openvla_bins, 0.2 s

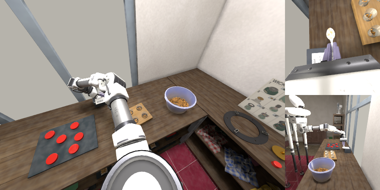R -315 4 785, 53 33 78, 52 60 -61, 6. Base. Head -1 45. Camera 1456, 0 -70 -71

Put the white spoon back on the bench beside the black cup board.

128 128 128 128 128 128 10 121 154 128 128 128
